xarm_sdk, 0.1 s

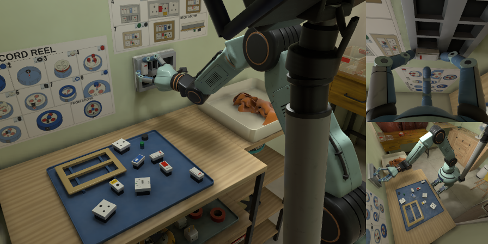R 718 29 239, 96 28 0, -13 44 -89, 46, tips 0 -37 146, 29 24 146, -17 9 142. Base. Camera -199 530 663, 68 -51 -53, -59 -81 1
arm.set_servo_cartesian([717.8, 29.0, 239.4, -89.9, 27.1, -73.5])
arm.set_gripper_position(277)
arm.move_thumb(0.0, -36.7, 146.2)
arm.move_index(29.4, 23.7, 146.3)
arm.move_middle(-16.5, 9.3, 142.3)
base.move(0.0, 0.0, 0.0)

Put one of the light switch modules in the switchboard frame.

arm.set_servo_cartesian([712.6, 28.5, 239.8, -89.9, 27.2, -73.5])
arm.set_gripper_position(378)
arm.move_thumb(0.0, -43.7, 146.1)
arm.move_index(33.4, 20.3, 146.3)
arm.move_middle(-31.6, 18.3, 145.8)
base.move(0.1, 0.0, 0.0)
